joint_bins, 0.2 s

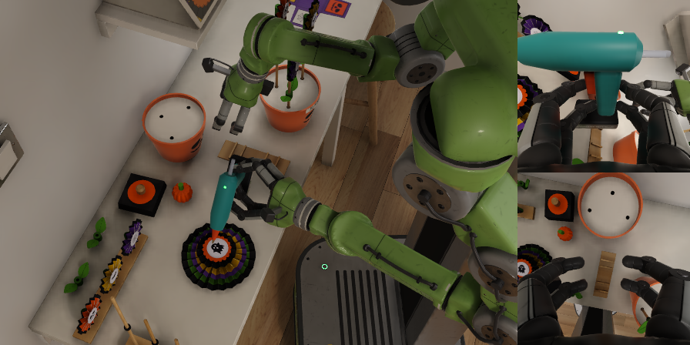R joints -10 -55 71 101 35 -121 149, 393 -173 168, 34 -6 -94, -17 -99 0, 48, tips 18 -32 131, 18 32 131, -18 32 131, -18 -32 130. L joints -39 -53 24 111 109 6 29, 375 -12 162, 82 -55 -16, -25 -60 76, 40, tips 19 27 146, 18 -30 146, -18 -17 147, -18 27 146. Torso joints 740. Base. Camera 329 670 1301, 0 -52 -85, -100 1 -1

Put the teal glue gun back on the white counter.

128 128 128 128 128 128 128 97 128 128 128 128 128 128 128 128 128 128 128 128 115 132 124 134 103 180 120 51 128 128 128 128 128 128 128 128 128 128 129 128 128 128 128 128
